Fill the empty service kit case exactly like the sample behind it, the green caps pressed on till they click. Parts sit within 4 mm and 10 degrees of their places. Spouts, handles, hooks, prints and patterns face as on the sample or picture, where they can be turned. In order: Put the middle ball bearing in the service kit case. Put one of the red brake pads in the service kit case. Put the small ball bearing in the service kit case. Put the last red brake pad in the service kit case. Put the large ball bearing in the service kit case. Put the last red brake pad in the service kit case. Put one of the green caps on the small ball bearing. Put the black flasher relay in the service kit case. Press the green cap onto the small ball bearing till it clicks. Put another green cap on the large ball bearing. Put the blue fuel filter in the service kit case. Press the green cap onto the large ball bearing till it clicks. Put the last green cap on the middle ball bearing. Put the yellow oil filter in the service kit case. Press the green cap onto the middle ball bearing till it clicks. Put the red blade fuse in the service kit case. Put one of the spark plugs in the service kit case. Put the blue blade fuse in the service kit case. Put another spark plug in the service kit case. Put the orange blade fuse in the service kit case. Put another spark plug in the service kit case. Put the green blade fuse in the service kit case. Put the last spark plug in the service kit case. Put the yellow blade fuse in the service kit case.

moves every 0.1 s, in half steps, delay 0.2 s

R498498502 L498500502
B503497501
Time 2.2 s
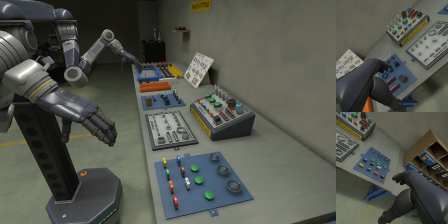C528 R449566339500600500600500507096t515488623i521606624m504606625r487607622l472604602e369562360 L440574522500600500400500493096t515512623i521394624m504394625r487393622l472396602e376567475

B511491505
B521482511
B531474516
B539467519
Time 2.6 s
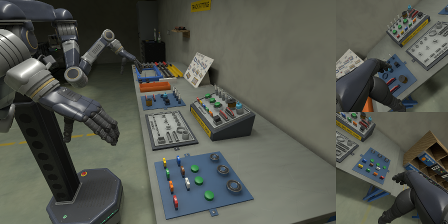C528 R455565338500600500600500509096t515488623i521606624m504606625r487607622l472604602e376562357 L442573521500600500400500491096t515512623i521394624m504394625r487393622l472396602e381567472

B544463521
B546461522
B546462522
R492494507 L492498507 B544464521
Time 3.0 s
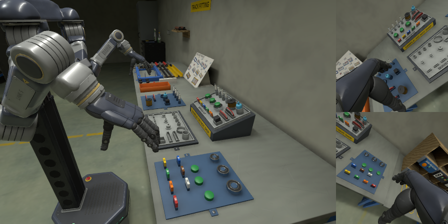C528 R480567331500600500599500514096t515488623i521606624m504606625r487607622l472604602e395562349 L458574513500600500401500486096t515512623i521394624m504394625r487393622l472396602e395567463

B538469519
B530475515
B521482511
B511491506
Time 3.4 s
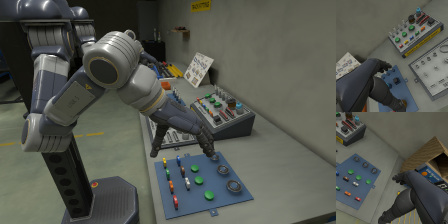C528 R511567327499600500598501521096t515488623i521606624m504606625r487607622l472604602e428562338 L476574507500600500402500479096t515512623i521394624m504394625r487393622l472396602e419567452

hold
hold
hold
hold
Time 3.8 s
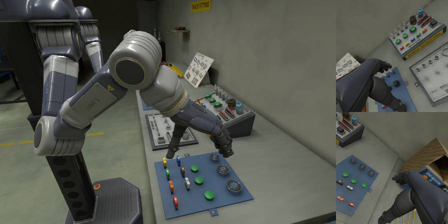C528 R514566327500600500598500522096t515488623i521606624m504606625r487607622l472604602e432562337 L477574507500600500402500478096t515512623i521394624m504394625r487393622l472396602e422567451

hold
hold
hold
hold
